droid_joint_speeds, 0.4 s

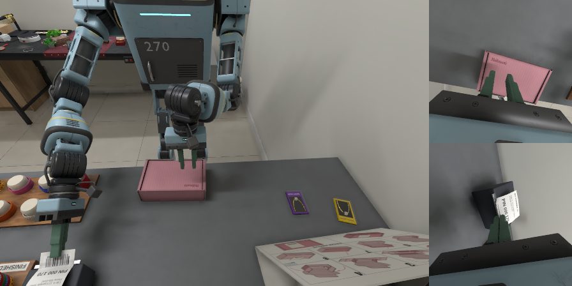R joints 64 21 -46 57 8 -32 -48, 752 -256 851, 87 1 -50, 50 2 87, 0. L joints 60 -4 -30 82 13 -112 32, 550 58 907, 18 0 -98, -1 -100 0, 24. Torso joints 471. Base. Camera 941 86 1374, -71 9 -69, 10 99 3

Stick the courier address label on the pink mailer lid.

[-0.05, 0.05, 0.04, 0.16, -0.09, -0.06, 0.06, 1.00, 0.00, 0.00, 0.00, 0.01, 0.00, -0.01, 0.00, 0.78, 0.000, 0.000, 0.000, 0.000]
